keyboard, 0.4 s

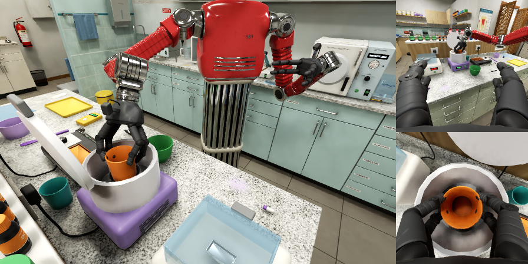R -202 340 405, -11 86 -50, -98 -1 21, 56, tips 19 -37 146, 18 34 146, -18 35 146, -18 -38 146. L 349 199 742, -88 7 -47, -47 -2 88, 126, tips 18 74 147, 18 -74 147, -18 -74 147, -18 74 147. Camera 1445, 1 53 84, 100 -2 0

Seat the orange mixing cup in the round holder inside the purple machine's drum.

R> d1 f24 x15
